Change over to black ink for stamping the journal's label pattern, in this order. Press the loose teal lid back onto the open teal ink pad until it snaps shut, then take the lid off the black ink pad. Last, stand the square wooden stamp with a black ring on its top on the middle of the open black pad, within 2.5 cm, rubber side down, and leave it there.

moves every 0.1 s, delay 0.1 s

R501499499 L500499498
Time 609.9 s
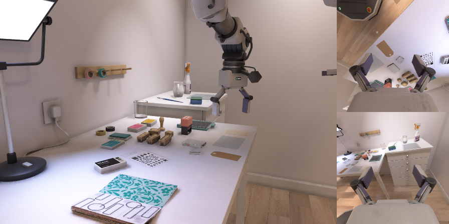C512 R700518578406507532533512594096e760441533 L551541441500600500407500463096e520457375

L499499498
L495500501501498502500
L487501505503494504500
L478502510505490506500
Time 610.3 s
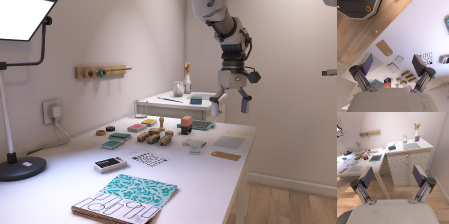C512 R701518578406507532533512594096e760441533 L549542442498600501408498460096e520455376

L469503515508487509500e499496503
L460503519511484511500e498490507
L452501523514482513500e498486510
L446498526516481514500e498484511
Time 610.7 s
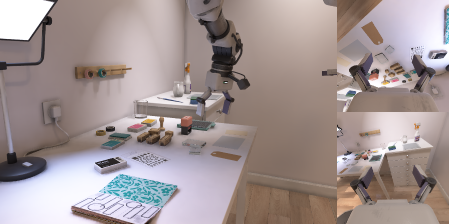C512 R700518578406507532533512594096e760441533 L534543450482598513420493441096e519452378

L441495529519481514500e498484514
L437491532522482514500
L437487534524485513500
L439483536526488511500
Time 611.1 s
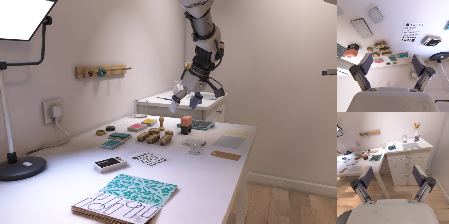C512 R700518578406507532533512594096e760441533 L509541463460586531438500422096e518445384

L444480536526492508500
L451478535524496506500
L458479534521500503500
L466483533517503499500
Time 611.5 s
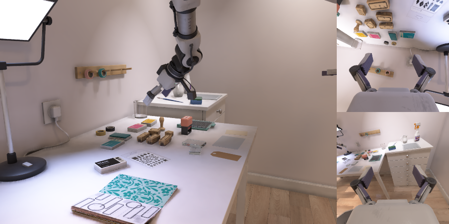C512 R700518578406507532533512594096e761441533 L488533478451569553443521421096e518439393

L473488530513506496500
L479493525507507494500
L482498518501506492500
L483502511496504492500
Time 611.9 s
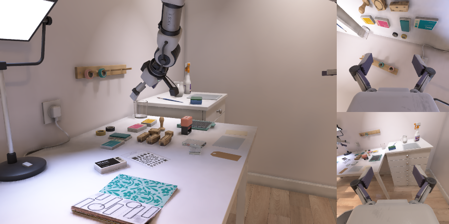C512 R700518578406507532533512594096e761441533 L478531489461566564439534428096e519435406

L483505505491502493500
L481506500488499494500
L479505496486496496500
L477503494486493499500
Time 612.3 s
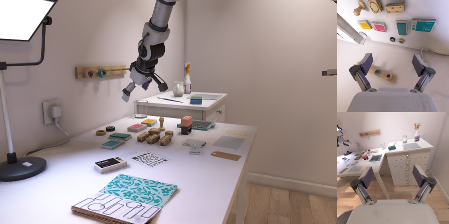C512 R700518578406507532533512594096e761441533 L470533489467578554442528423096e521433417

Re497502502 L476501492486492501500e507501531
L476498492486490504500
L475497491487490505500
L478491493490490506500
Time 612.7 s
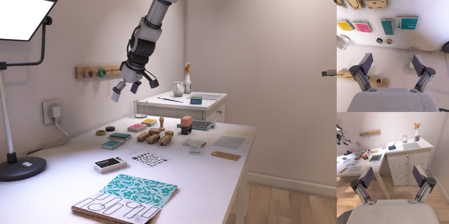C512 R700518578406507532533512594096e761441533 L459533487460585534451511413096e523434427

L482492494493492506500
L486493496495493506500
L490494497497495504500
L495496498498497502500
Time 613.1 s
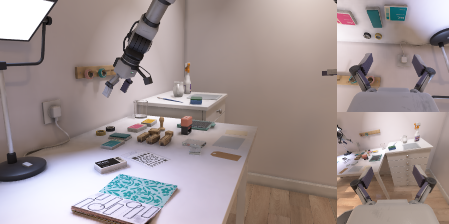C512 R700518578406507532533512594096e761441533 L453531485451584523459501409096e524434432

L499498498499499501500
hold
hold
hold
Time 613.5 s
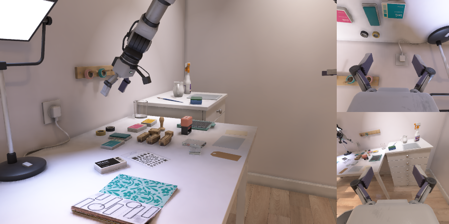C512 R700518578406507532533512594096e761441533 L452531485450584522460500408096e524434432

hold
L502498499
L504497498
hold
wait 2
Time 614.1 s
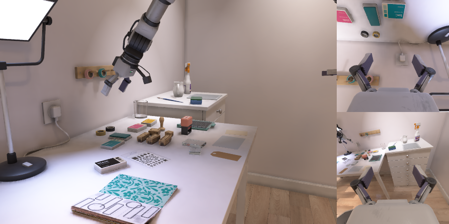C512 R700518578406507532533512594096e761441533 L453530485450584522460500408096e524434432

hold
R500502499e497504501 L502501499e501504503
R501507499e497509501 L502506499e501510503
R501514499e497516501 L502513498e501516503
R501520499e496522502 L501520499e501522504
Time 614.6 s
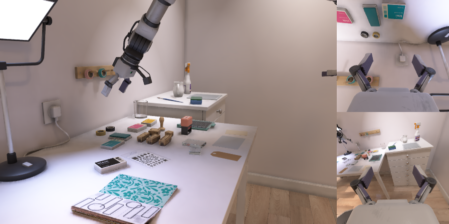C512 R700520578406507532533512594096e761444533 L453533485450584522460500408096e524437432

R500525499e494526503 L501525499e501526505
R501525500e495527503 L502525499e501526505
R501523500e496525502 L502522499e501524503
R501522499e497525502 L502521499e501524503
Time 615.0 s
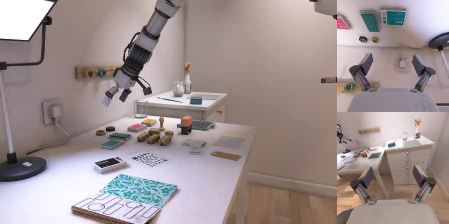C512 R700530578406507532533512594096e760454533 L453543485450584522460500408096e524447432

R501522498e497524501 L502521498e501525503
R501522499e497524501 L502521498e501524503
R501522499e497524501 L501521499e501524503
R501521499e497524501 L501521499e501524503
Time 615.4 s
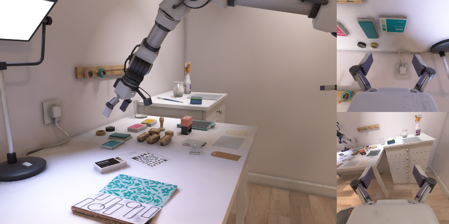C512 R700540578406507532533512594096e759463533 L453552485450584522460500408096e524456432

R501520499e498523501 L502520499e501523503
R501519499e498522501 L502519499e501522502
R501520499e498523501 L502519499e501523503
R501521499e497523501 L501520499e501523503
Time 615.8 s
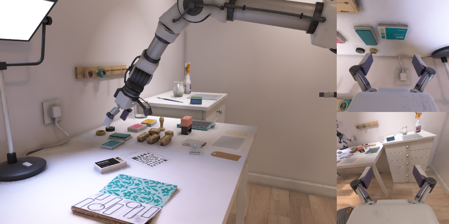C512 R700549578406507532533512594096e760472533 L453562485450584522460500408096e524465432

R501521500e497523502 L501520499e501523503
R500519500e498522501 L502518499e501522502
R500515499e501518499 L502514498e501519499
R501508499e501511499 L502508498e501513500
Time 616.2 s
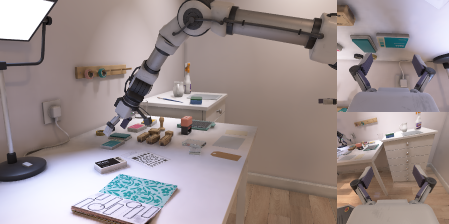C512 R700557578406507532533512594096e760480533 L453569485450584522460500408096e524473432

hold
R501499499
hold
hold
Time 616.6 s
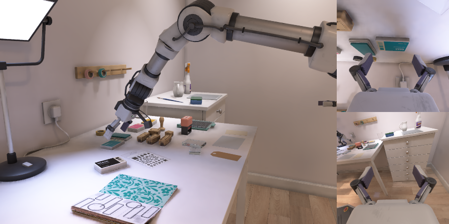C512 R700558578406507532533512594096e761481533 L453570485450584522460500408096e524474431

hold
L497505501
L493512502
L491517503
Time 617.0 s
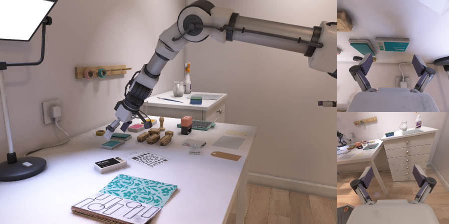C512 R700558578406507532533512594096e761481533 L452572485450584522460500408096e524477434

L492517503
L495514502
L499510500
L501505499
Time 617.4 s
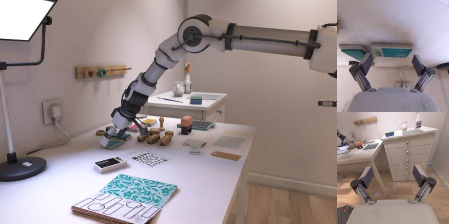C512 R700558578406507532533512594096e761481533 L448579486450584522460500408096e525483438

L502501498500500501460
L502498499500500501460
L501498499500500500460
L501499499500500500460
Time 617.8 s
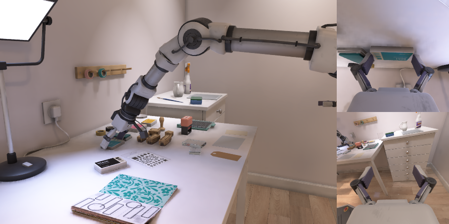C512 R700558578406507532533512594096e761481533 L448580486450584522460500408088e525484439

L502498498500499500490
L502490496500496500490
L502482494500492500490
L504484489500484500500
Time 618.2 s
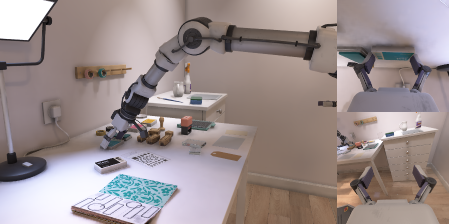C512 R700558578406507532533512594096e761481533 L448577485449584519465500406087e525481437

L504491485500477500500
L504497482500473500500
L503499482500472500500
L504500481499472500500
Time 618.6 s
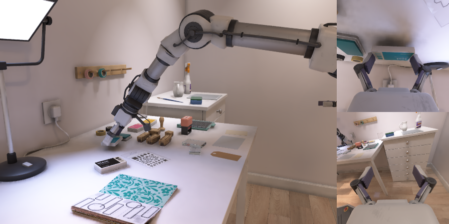C512 R700558578406507532533512594096e761481533 L449575480446584504494501400087e526479439

L504500482499473501500
L504503484500476501500
L504507487500480500500
L503510492500488500500
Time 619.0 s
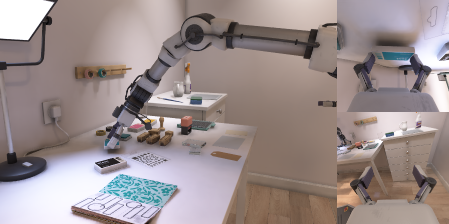C512 R700558578406507532533512594096e761481533 L450576473448584484530500404087e528482443

L502511496500495500500
L501508498
L501503499500500500510
hold
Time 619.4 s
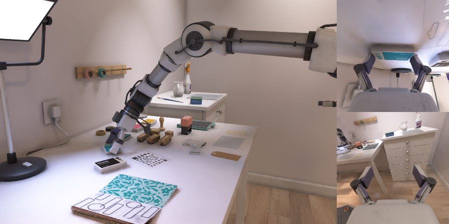C512 R700558578406507532533512594096e761481533 L451580472449584480537500407087e528485445

hold
hold
L501497499
L501487499500501500500
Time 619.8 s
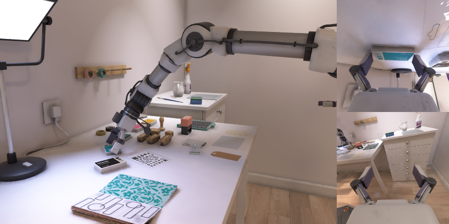C512 R700558578406507532533512594096e761481533 L451580472449584480537500407096e528485445

L501477499500503500495
L501477498500511500500
L502483496500520500500
L502490496500525500500
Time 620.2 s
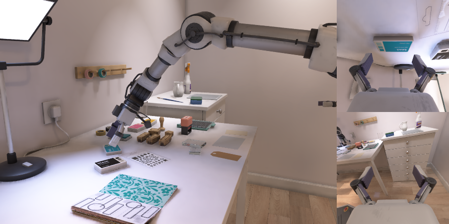C512 R700558578406507532533512594096e761481533 L451572472447584487523500403096e526477438

L502494497500526500500
L502496498500526500500
L503497498501526500493
L503497497501526500500
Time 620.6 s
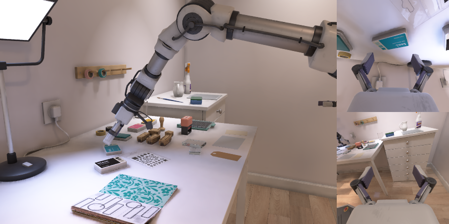C512 R700558578406507532533512594096e761481533 L451570471446584507486500401085e523472425

L502497496500526500495
L502497496500527500500
L503497497500526500500
L503497497500526499500
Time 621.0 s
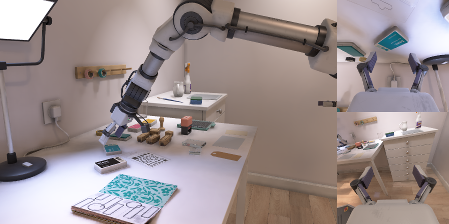C512 R700558578406507532533512594096e760481533 L452570470452584526451500413080e520473412

L503497497500526499493
L503497496500526500500
L504497496500526501500
L504497496500526500500
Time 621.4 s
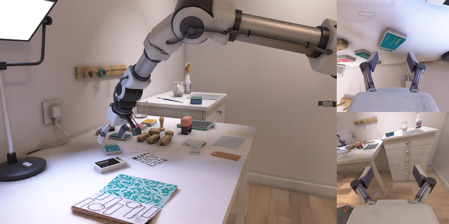C512 R700558578406507532533512594096e760481533 L452569469465584541424500435073e518476404

L504497497500525500500
L504496498501521500500
L503497498501516500500
L502497499500510501500
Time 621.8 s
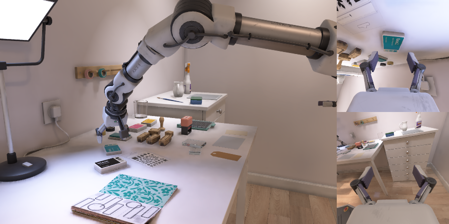C512 R700558578406507532533512594096e760481533 L453569468479584550408500460073e518479402

L502498499500504501500
hold
hold
hold
L500505503
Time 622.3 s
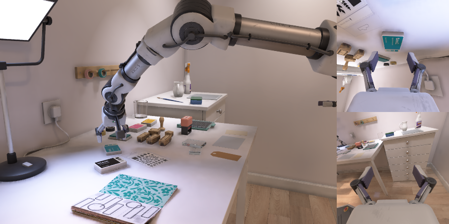C512 R700558578406507532533512594096e760481533 L453569468480584551407500463073e518479403

L499512507
L498516510
L498516510
L499513506
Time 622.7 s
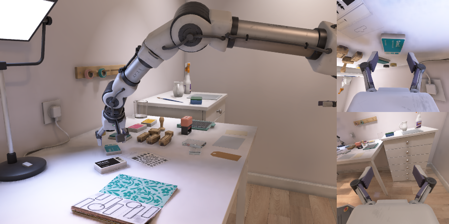C512 R700558578406507532533512594096e760481533 L452574471480584550407500463073e518482412

L500509501
L501504499
L501501499500499500460
L501499499500499500460
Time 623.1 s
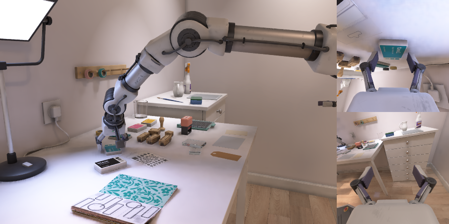C512 R700558578406507532533512594096e761481533 L452578472480584551407500463073e518484415

L502498499500500500460
L502498499500500500460
L501496499500500500490
L501485499500500500490
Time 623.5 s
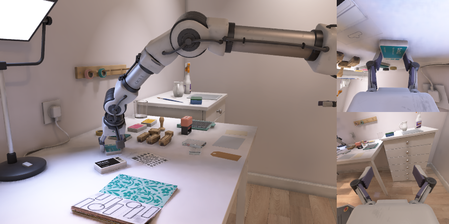C512 R700558578406507532533512594096e760481533 L452578472480584550407500463055e518484415

L501474502500499500490
L502470513500491500500
L502473525500483500500
L502481536500477500500
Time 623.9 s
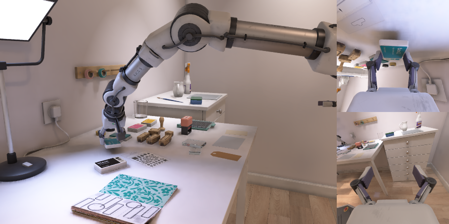C512 R700558578406507532533512594096e760481533 L452569476476584549410500455055e519477414

L502490541500474501500
L503495542500473501500
L503496542501472500500
L503496541501472500500
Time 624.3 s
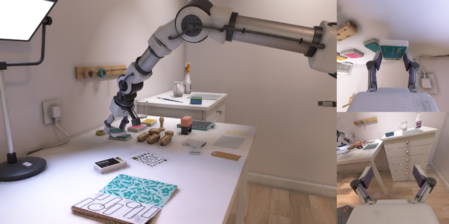C512 R700558578406507532533512594096e760481533 L452565492460584537431499427055e525475434

L503496539500473500500
L503497532500478501500
L503497523501484501500
L502498512501491500500
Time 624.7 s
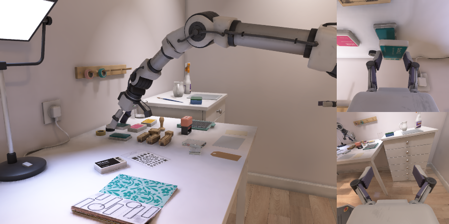C512 R700558578406507532533513594096e761481533 L453565507450584521459499409055e533480451

hold
hold
hold
hold
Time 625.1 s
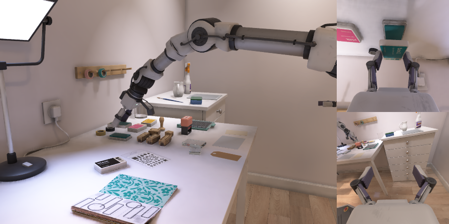C512 R701558578406507532533512594096e761481533 L453564509449584519464500407055e533481453

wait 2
L500499498
hold
L501499498
hold
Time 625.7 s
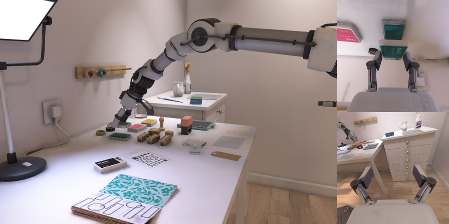C512 R700558578406507532533512594096e761481533 L452564509449584519464500407055e533482453

hold
hold
L501508498
L501516498
L502520499
